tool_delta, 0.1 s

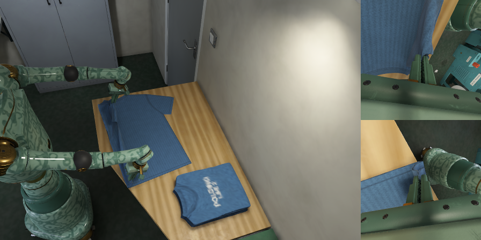R -197 1323 679, -37 91 -17, -82 -41 -40, 3. L -355 1243 1168, -37 91 -19, -81 -41 -41, 3. Base. Camera 1381, 4 77 64, 100 -5 0

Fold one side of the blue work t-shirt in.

R500501500500500500497 L500500500500500500497
